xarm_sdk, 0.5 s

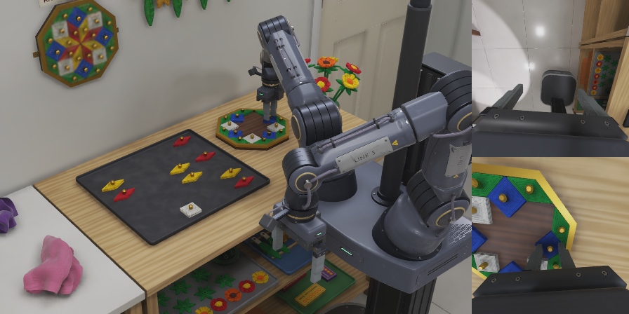R -187 -696 34, 0 0 -100, -96 -28 0, 31. L 422 140 280, 0 0 -100, 0 -100 0, 110. Base. Camera 1109 868 1189, -49 -67 -55, -81 59 0
right.set_servo_cartesian([-187.1, -696.2, 34.4, -179.7, 0.1, -73.5])
right.set_gripper_position(241)
left.set_servo_cartesian([421.9, 140.3, 280.1, -179.9, 0.1, 0.0])
left.set_gripper_position(850)
base.move(0.0, 0.0, 0.0)

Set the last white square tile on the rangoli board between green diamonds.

right.set_servo_cartesian([-135.8, -681.8, 82.8, -179.7, -0.5, -69.4])
left.set_servo_cartesian([421.7, 140.3, 280.2, -180.0, 0.1, 0.0])
